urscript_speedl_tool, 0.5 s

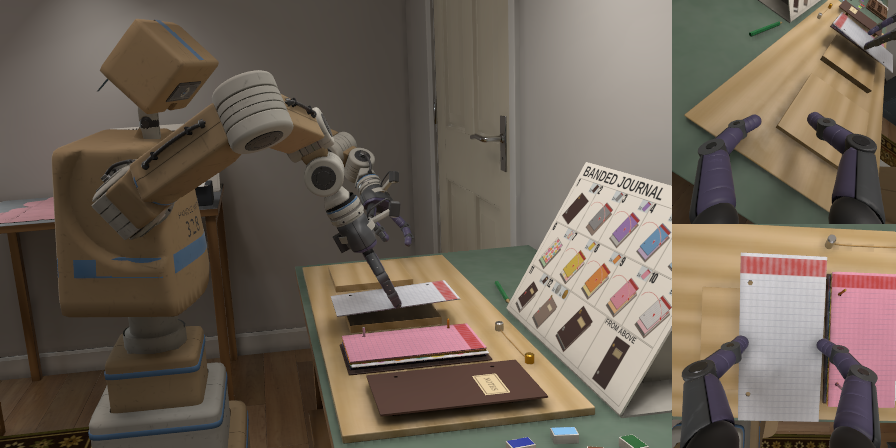R 69 390 1187, 42 91 5, 11 0 -99, 81, tips 0 -50 146, 0 47 147. L 110 393 1566, 29 62 -73, -74 -33 -58, 54, tips 0 36 146, 0 -35 146. Base. Camera 465, -1 22 98, 100 6 0

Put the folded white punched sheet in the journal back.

speedl(in_tool([0.004, 0.218, 0.012, 0.00, 0.00, 0.00]), a=5) # right
rq_move(121) # right
set_thumb([0.000, 0.000, 0.000]) # right
set_index([0.000, 0.000, 0.000]) # right
speedl(in_tool([0.001, 0.001, 0.001, 0.00, 0.00, 0.00]), a=5) # left
rq_move(145) # left
set_thumb([0.000, 0.000, 0.000]) # left
set_index([0.000, 0.000, 0.000]) # left
set_base([0.000, 0.000, 0.000])
